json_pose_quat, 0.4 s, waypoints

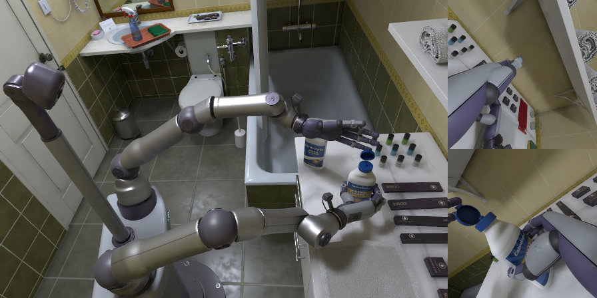R 818 -116 104, 46 86 -21, 88 -47 0, 72, tips 17 7 137, 26 95 138, 6 96 137, -16 96 134. L 743 -120 304, 9 -100 0, -97 -9 24, 33, tips 61 -115 82, 33 -158 106, 5 -170 111, -22 -162 105. Camera 382 -668 922, 3 72 -69, 98 -16 -13
{"right": {"position": [0.818, -0.116, 0.104], "rotation": [0.325, -0.667, -0.399, -0.538], "gripper": 0.072, "thumb": [0.017, 0.007, 0.137], "index": [0.026, 0.095, 0.138], "middle": [0.006, 0.096, 0.137], "ring": [-0.016, 0.096, 0.134]}, "left": {"position": [0.743, -0.120, 0.304], "rotation": [0.536, 0.576, -0.409, 0.462], "gripper": 0.033, "thumb": [0.061, -0.115, 0.082], "index": [0.033, -0.158, 0.106], "middle": [0.005, -0.170, 0.111], "ring": [-0.022, -0.162, 0.105]}}

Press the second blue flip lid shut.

{"right": {"position": [0.818, -0.117, 0.104], "gripper": 0.057, "thumb": [0.019, 0.043, 0.131], "index": [0.025, 0.074, 0.136], "middle": [0.005, 0.084, 0.136], "ring": [-0.016, 0.091, 0.134]}, "left": {"position": [0.725, -0.153, 0.289], "rotation": [0.499, 0.590, -0.442, 0.455], "gripper": 0.034, "thumb": [0.061, -0.114, 0.082]}}
